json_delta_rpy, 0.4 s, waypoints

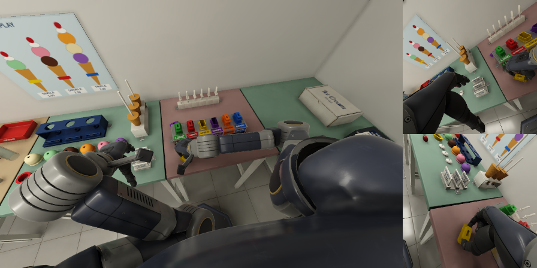R 378 -51 848, 0 -1 -100, 86 51 -1, 19, tips 15 22 124, 15 70 126, 7 43 72, -10 40 64, -21 39 58. L 327 118 1025, 0 0 -100, -100 0 0, 96, tips 15 12 123, 21 -106 124, 4 -106 125, -13 -107 122, -28 -104 102. Base. Camera 100 -27 1421, 54 -21 -82, -36 -93 0

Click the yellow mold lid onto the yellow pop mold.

{"right": {"position": {"x": 16.3, "y": -19.3, "z": 61.9}, "rotation": {"roll": 0.6, "pitch": -0.1, "yaw": -5.7}, "grip": 0.03, "thumb": {"thumb_x": 2.0, "thumb_y": 23.0, "thumb_z": -6.0}, "index": {"index_x": 4.0, "index_y": -25.0, "index_z": -8.0}, "middle": {"middle_x": 0.0, "middle_y": 0.0, "middle_z": -4.6}, "ring": {"ring_x": 0.1, "ring_y": 0.0, "ring_z": -4.7}, "little": {"little_x": 1.0, "little_y": 1.0, "little_z": -3.0}}, "left": {"position": {"x": -0.1, "y": 0.0, "z": 0.0}}, "base": {"forward": 0.1, "left": 0.0, "turn_left": 0.0}}
